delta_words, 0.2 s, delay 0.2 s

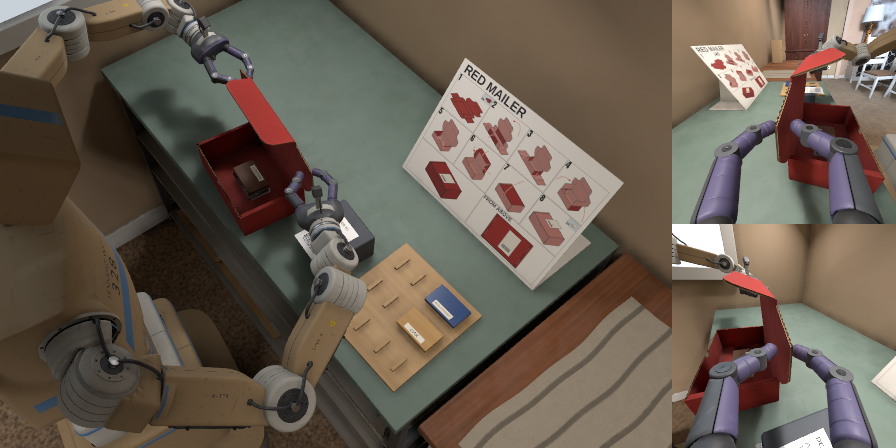R -60 1047 779, -23 17 96, 97 0 23, 15, tips 0 -16 146, 0 16 147. L -217 1047 1055, 70 17 -70, -71 0 -71, 14, tips 0 15 146, 0 -15 146. Base. Camera 1985, 0 84 53, 100 0 0

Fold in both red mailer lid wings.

R right 0 close 14t500507500i500491500 L close 14t500492500i500508500 B500500500
